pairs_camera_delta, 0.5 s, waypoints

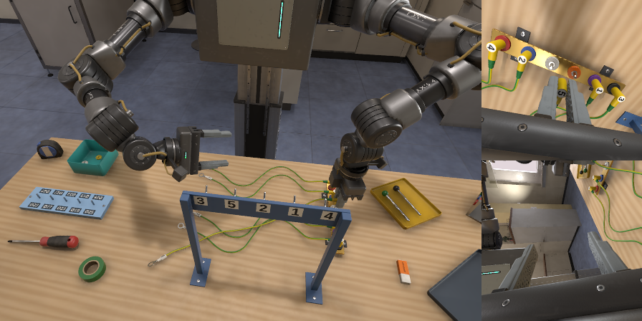R -42 -30 729, 92 -6 40, -12 91 41, 70. L 282 115 809, -1 71 70, 4 70 -71, 13. Camera 736, 0 -71 -70

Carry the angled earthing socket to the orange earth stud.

R: position x=-1 y=+0 z=+0 | L: position x=+0 y=+13 z=-8 rotation rx=-0.1 ry=+0.1 rz=+0.0 grip=-13
